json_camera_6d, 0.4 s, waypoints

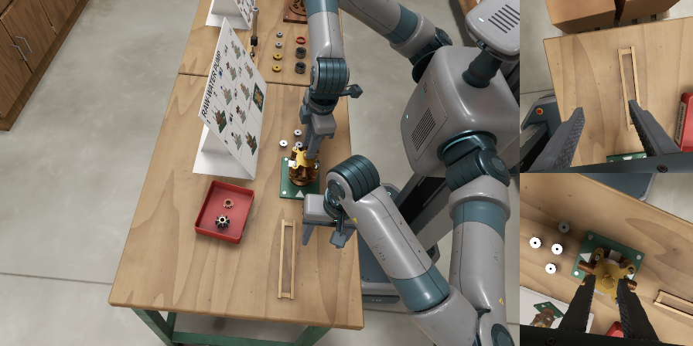R 136 -68 1005, -6 55 83, 16 83 -54, 33. L 143 155 837, -6 55 83, -100 -10 -1, 67. Base. Camera 944, 6 -55 -83
{"right": {"position": [0.136, -0.068, 1.005], "rotation": [0.985, -0.102, 0.137, 0.161, 0.827, -0.538], "gripper": 0.033}, "left": {"position": [0.143, 0.155, 0.837], "rotation": [-0.077, 0.828, -0.555, -0.995, -0.097, -0.006], "gripper": 0.067}, "base": [0.000, 0.000, 0.000]}

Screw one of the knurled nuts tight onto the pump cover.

{"right": {"position": [0.173, -0.146, 1.029], "rotation": [0.511, -0.698, 0.501, 0.857, 0.455, -0.241], "gripper": 0.033}, "left": {"position": [0.143, 0.154, 0.837], "rotation": [-0.077, 0.828, -0.555, -0.995, -0.097, -0.006], "gripper": 0.067}, "base": [0.000, 0.000, 0.000]}
